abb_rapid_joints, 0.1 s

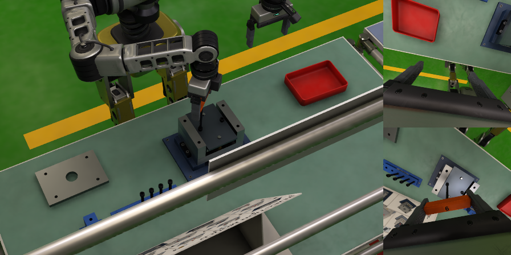R joints 104 23 -85 80 -79 103 -159, 488 -96 1155, 0 -1 -100, -60 80 -1, 89. L joints 125 56 -108 117 -68 91 -128, 370 221 1134, 0 0 -100, -11 -99 0, 110. Torso joints 476. Base. Camera 1295 -699 2374, -49 35 -80, 56 83 2
T_ROB_R: MoveAbsJ [103.8,23.3,-85.0,79.6,-79.4,102.8,-159.2], vmax, fine, tool0;
T_ROB_R: g_MoveTo 89.4;
T_ROB_L: MoveAbsJ [124.6,55.8,-108.1,117.3,-68.2,91.1,-127.8], vmax, fine, tool0;
T_ROB_L: g_MoveTo 110.0;
Set_torso [475.7];
Set_base [0.0,0.0,0.0];

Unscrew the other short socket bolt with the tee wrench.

T_ROB_R: MoveAbsJ [104.1,23.2,-85.0,79.4,-79.2,103.0,-158.1], vmax, fine, tool0;
T_ROB_R: g_MoveTo 79.4;
